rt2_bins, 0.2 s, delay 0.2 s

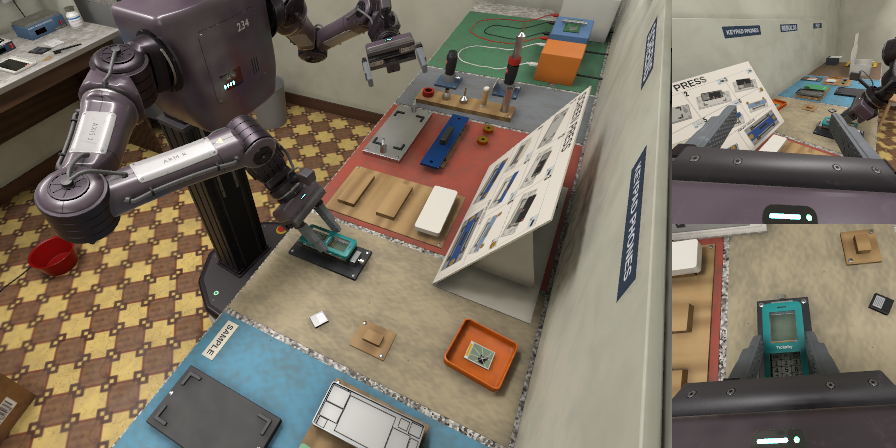R 461 -140 58, 63 7 -77, 11 -99 0, 50. L 426 195 268, 63 -78 -7, -77 -61 -18, 110. Base. Camera 844 -577 712, -43 53 -73, 81 58 -6

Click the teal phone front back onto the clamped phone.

0 129 128 126 128 128 128 162 128 128 128 128 128 128 0 128 128 128
